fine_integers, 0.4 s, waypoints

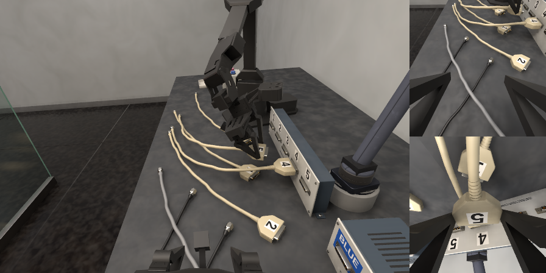R 172 -119 93, -43 25 -87, -52 -85 1, 52. L 355 127 112, -16 -79 -60, -97 24 -6, 66. Camera 372 306 414, -13 -84 -52, -98 20 -8
17150,-11900,9281,-28058,7872,7499,5200,35482,12669,11217,14085,-18517,7716,6600

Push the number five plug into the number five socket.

15971,-3716,8498,-29229,4839,7724,4200,35481,12672,11211,14084,-18517,7709,6600
